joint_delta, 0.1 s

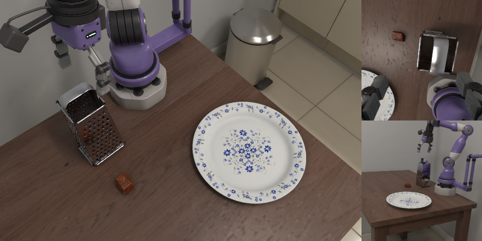R joints 32 -31 118 50 79 -3, 107 -150 1003, 7 -22 -97, -98 -20 -3, 82. Camera 462 -230 1400, -41 33 -85, 64 77 -1

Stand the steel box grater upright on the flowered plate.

R547493527521479512500
